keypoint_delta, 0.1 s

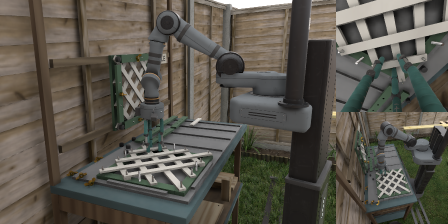R -73 429 1185, -1 100 0, -63 0 -77, 48. Base. Camera 476, 0 22 98, 100 1 0

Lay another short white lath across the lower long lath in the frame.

R500494500500500500500500500 B500500500
